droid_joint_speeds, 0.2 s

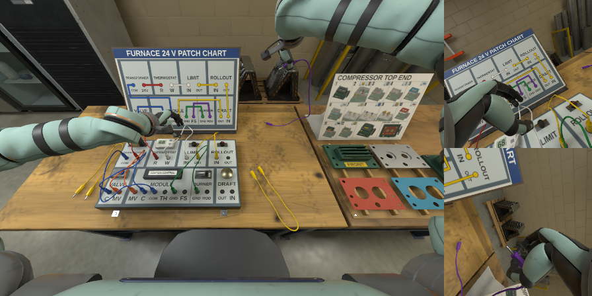R joints 107 52 -88 81 94 -97 71, 629 -221 344, 3 -48 -87, 100 4 1, 3, tips 15 27 90, 16 48 92, 5 38 53. L joints 60 71 -58 132 58 -73 115, 472 150 209, 17 -35 -92, -98 -7 -16, 36, tips 13 -15 104, 20 -64 105, 5 -64 105. Torso joints 286. Base. Head 0 49. Camera 114 1 585, 59 0 -81, 0 -100 0

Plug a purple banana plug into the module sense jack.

[0.01, 0.18, 0.15, 0.21, -0.21, 0.22, -0.72, 1.00, 0.000, 0.000, 0.000, 0.000, 0.000, 0.000, 0.000, 0.000, 0.000, 0.00, 0.00, 0.00, 0.00, 0.00, 0.00, 0.00, 0.55, 0.000, 0.000, 0.000, 0.000, 0.000, 0.000, 0.000, 0.000, 0.000, 0.000, 0.000, 0.000, 0.00, 0.00, 0.00]
